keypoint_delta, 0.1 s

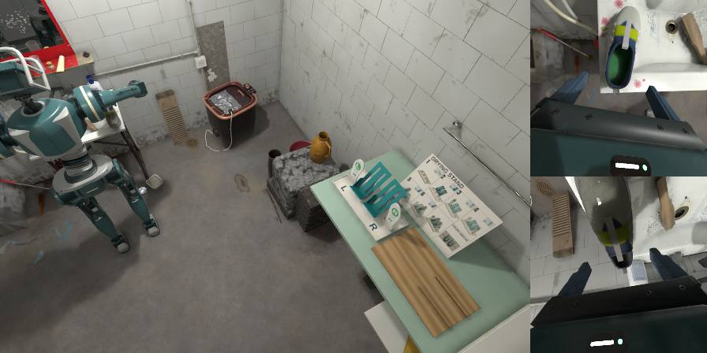R -1069 1466 1558, -27 81 52, -89 0 -45, 104. L -1494 1458 1259, -11 89 45, 97 0 24, 104. Base. Camera 2292, 0 83 56, 100 0 0

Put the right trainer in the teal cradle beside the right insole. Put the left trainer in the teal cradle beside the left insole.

R499499501501500500501502500 L500500500 B500500500
